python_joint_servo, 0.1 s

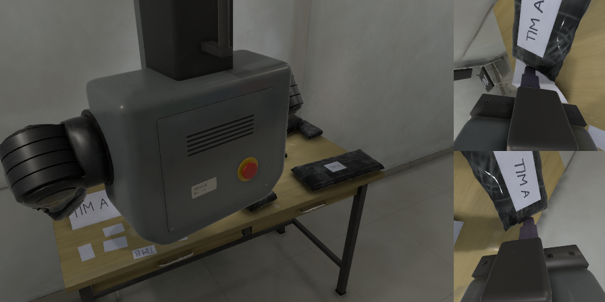R joints 54 15 -38 46 -54 -24 -50, 727 -113 105, 44 45 -78, 60 50 63, 0. L joints 46 -4 -65 62 10 -95 1, 616 4 99, 47 43 -77, -53 -57 -63, 0. Torso joints 381. Base. Camera -525 323 797, 70 -53 -48, -61 -79 -1
right.servo_j([0.948, 0.265, -0.661, 0.803, -0.948, -0.422, -0.871])
right.gripper.move(0.000)
left.servo_j([0.810, -0.062, -1.135, 1.086, 0.172, -1.651, 0.013])
left.gripper.move(0.000)
torso.move(0.381)
base.move(0.000, 0.000, 0.000)

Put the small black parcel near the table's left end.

right.servo_j([0.901, 0.247, -0.656, 0.884, -0.881, -0.508, -0.767])
left.servo_j([0.793, 0.008, -1.078, 1.152, 0.105, -1.528, -0.080])
